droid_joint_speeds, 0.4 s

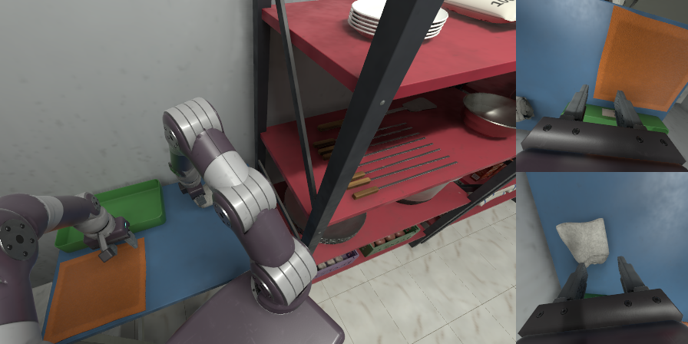R joints 4 44 4 104 -19 20 -58, 499 -241 920, 13 -12 -98, -94 31 -16, 56. L joints -19 38 14 90 0 38 -4, 479 44 956, 1 0 -100, 39 92 0, 48. Torso joints 750. Base. Camera -2 -56 1622, 46 -46 -76, -71 -71 0

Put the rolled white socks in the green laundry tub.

[0.21, 0.29, -0.13, -0.34, 0.59, 0.27, -0.78, 0.04, 0.00, 0.00, 0.00, 0.00, 0.00, 0.00, 0.00, 0.48, 0.000, 0.000, 0.000, 0.000]
